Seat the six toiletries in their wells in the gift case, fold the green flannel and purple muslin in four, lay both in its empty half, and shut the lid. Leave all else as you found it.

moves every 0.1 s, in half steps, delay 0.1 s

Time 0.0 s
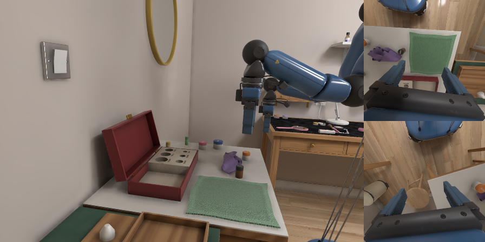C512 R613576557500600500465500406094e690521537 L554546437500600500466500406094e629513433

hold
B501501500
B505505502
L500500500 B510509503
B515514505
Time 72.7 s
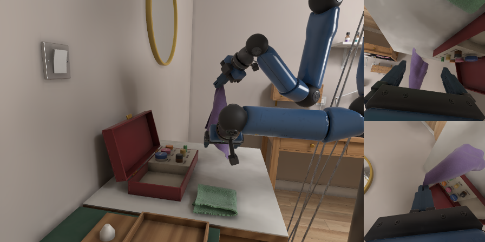C512 R536517504454564561539577449001e625523493 L535564454503556583400500504090e612523391

hold
hold
hold
hold
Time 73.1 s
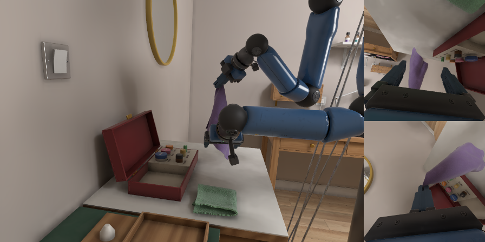C512 R536516504454564561539577449001e625523493 L535564454503556583400500504090e612523391

hold
hold
hold
hold
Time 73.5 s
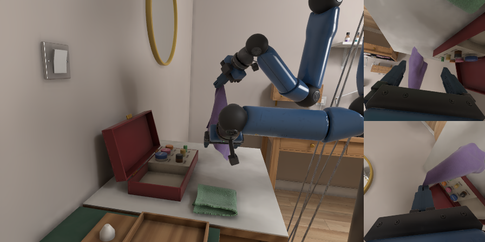C512 R536516504454564561539577449001e625523493 L535564454503556583400500504090e612523391

hold
hold
hold
hold
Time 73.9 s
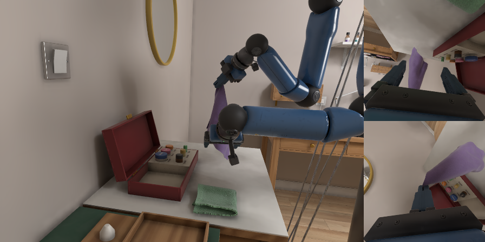C512 R536516504454564561539577449001e625523493 L535564454503556583400500504090e612523391

hold
hold
hold
hold
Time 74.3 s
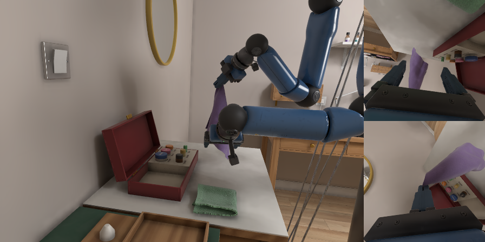C512 R536517504454564561539577449001e625523493 L535564454503556583400500504090e612523391

hold
hold
hold
hold
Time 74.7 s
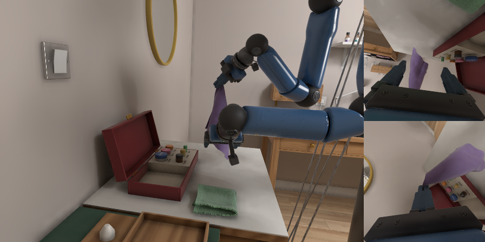C512 R536516504454564561539577449001e625523493 L535564454503556583400500504090e612523391

hold
hold
hold
hold
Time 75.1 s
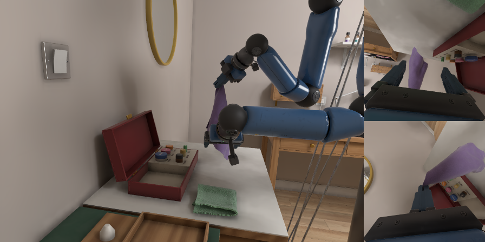C512 R536517504454564561539577449001e625523493 L535564454503556583400500504090e612523391

hold
hold
R500500492500482500500 L497502497500506500500
R497500483500464500500 L493502492500512500500
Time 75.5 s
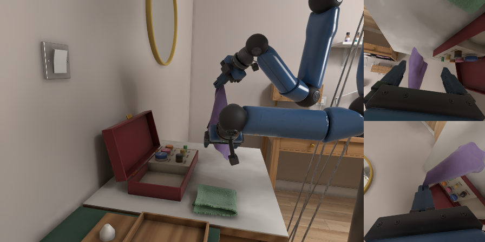C512 R536517503453564560540576450001e625523493 L535564454504556583400500505090e612523391

R498498479500456502500 L490502490500516500500
R501498476500450502500 L488504489500520500500
R501500474500448500500 L488504489500522500500
R500500471500448500500 L488504489500524500500
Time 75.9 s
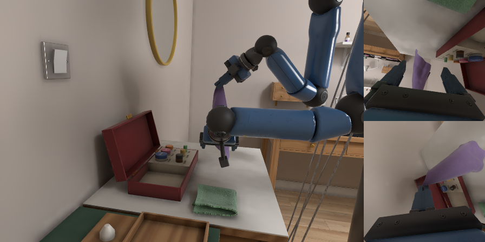C512 R536516498435564540555577467001e635523498 L533565451515556582402500518090e604523392

R500500471498446500500 L488506489500524500500
R504500472498446500500 L488506491500524500500
R506500473500448500500 L489506494498524500500
R506500471500448500500 L491504494498524500500
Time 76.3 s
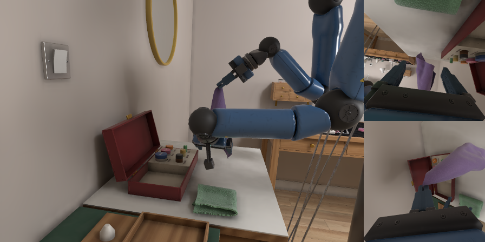C512 R537517492424565510564576491001e646522500 L530566449530555578407500536090e592521393

R506500471500446500500 L493504494500524500500
R508500471500446500500 L493506496500524500493
R509500469500448500500 L494506499500524500500
R511500468500446500500 L496506499500524500485
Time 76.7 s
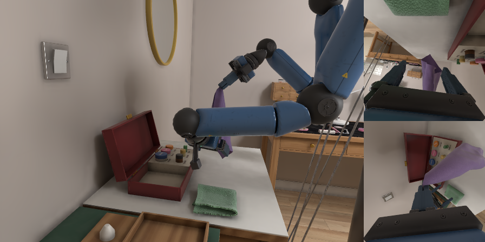C512 R538517486426565480562576517001e649521497 L528567448544556571415500553090e581519395

R513498468500446500500 L498506502500524500500
R513498468500446500500 L497506503498524500478
R515500468500446500500 L499506504500524500500
R516500471498446500500 L501506506500522502495
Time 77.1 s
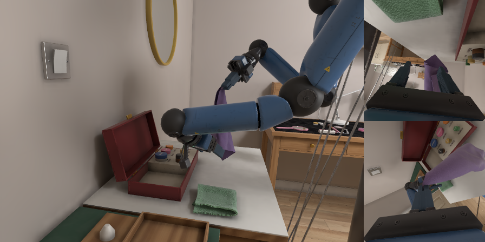C512 R541516479440564452550576540001e643522495 L528569449556555561426500568068e571515398

R516500471498448500500 L501504506500518502500
R516498471500450500500 L501504506500516500497
R516498475500456500500 L503504507500514500500
R512500482500466500500 L503502505500510500500
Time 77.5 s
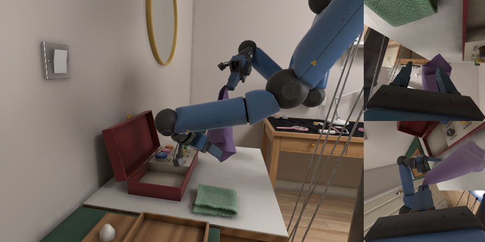C512 R544516473463564433531577556001e632523497 L528570450564555553437500577060e564511402

R508500491500482500500
hold
hold
R500498500
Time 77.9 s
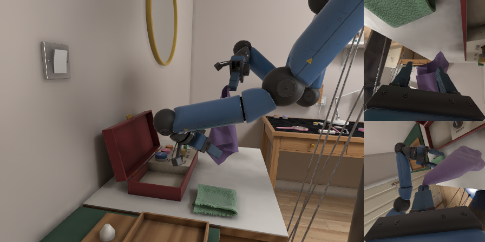C512 R546517471471564429524577559001e628523498 L528570451566555551439500579060e562509403

hold
hold
hold
hold
